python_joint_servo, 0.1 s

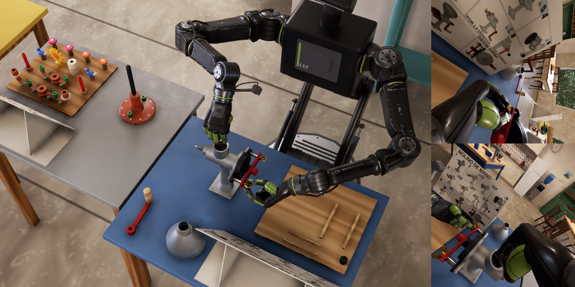R joints 105 39 -83 97 -104 78 -128, 551 -123 1069, 0 6 -100, 99 15 1, 0, tips 21 44 80, 17 48 125, 6 44 74, -10 40 67, -22 38 60. L joints 74 34 -81 80 114 -29 91, 610 -4 967, 1 -100 3, -68 2 73, 5, tips 15 -31 125, 24 -52 124, 6 -50 125, -10 -43 56, -22 -41 51. Torso joints 357. Base. Camera 1481 428 2475, -51 -32 -80, -49 87 -3
right.servo_j([1.830, 0.675, -1.451, 1.686, -1.811, 1.365, -2.231])
right.gripper.move(0.000)
right.move_thumb(0.021, 0.044, 0.080)
right.move_index(0.017, 0.048, 0.125)
right.move_middle(0.006, 0.044, 0.074)
right.move_ring(-0.010, 0.040, 0.067)
right.move_little(-0.022, 0.038, 0.060)
left.servo_j([1.300, 0.602, -1.415, 1.393, 1.987, -0.500, 1.583])
left.gripper.move(0.005)
left.move_thumb(0.015, -0.031, 0.125)
left.move_index(0.024, -0.052, 0.124)
left.move_middle(0.006, -0.050, 0.125)
left.move_ring(-0.010, -0.043, 0.056)
left.move_little(-0.022, -0.041, 0.051)
torso.move(0.357)
base.move(0.000, 0.000, 0.000)

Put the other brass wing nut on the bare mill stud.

right.servo_j([1.830, 0.675, -1.451, 1.685, -1.811, 1.364, -2.232])
right.move_thumb(0.022, 0.045, 0.081)
right.move_index(0.017, 0.047, 0.124)
right.move_ring(-0.010, 0.040, 0.066)
right.move_little(-0.022, 0.038, 0.059)
left.servo_j([1.222, 0.608, -1.359, 1.429, 1.913, -0.354, 1.421])
left.gripper.move(0.000)
left.move_thumb(0.016, -0.049, 0.119)
left.move_index(0.022, -0.045, 0.122)
left.move_middle(0.005, -0.043, 0.121)
left.move_ring(-0.010, -0.043, 0.055)
left.move_little(-0.021, -0.040, 0.052)
